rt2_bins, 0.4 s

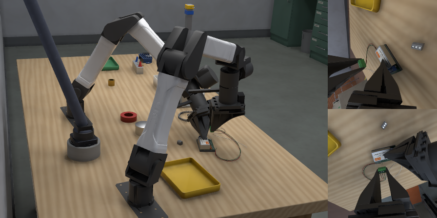R 386 -111 930, 8 7 -99, 37 92 10, 19. L 374 -81 884, 13 -73 -66, -5 66 -75, 0. Camera -363 -1240 1528, 42 83 -38, 90 -44 4

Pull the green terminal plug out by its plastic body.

0 96 102 129 123 131 128 224 128 128 128 128 128 128 255
